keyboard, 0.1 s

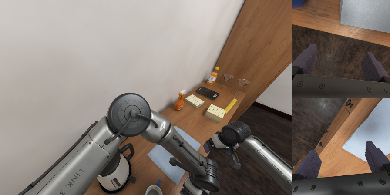R 374 545 226, -1 100 0, -100 -1 3, 94. L 197 572 89, 0 100 0, 72 0 69, 94. Base. Head 19 40. Camera 1504, 0 64 77, 100 0 0

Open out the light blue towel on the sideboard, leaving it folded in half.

R> d7 s17 q7
